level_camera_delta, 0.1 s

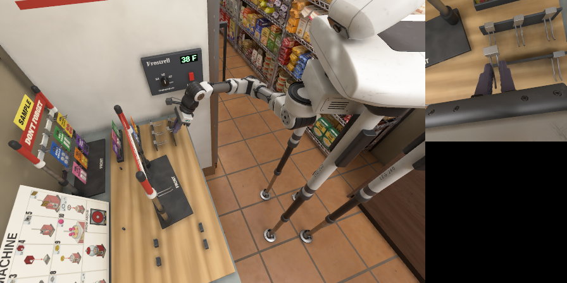R -191 697 639, -52 84 -19, -35 -1 94, 14. Base. Camera 1683, -1 78 63, 100 1 0

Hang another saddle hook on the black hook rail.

R504484446500497499486 B500500500
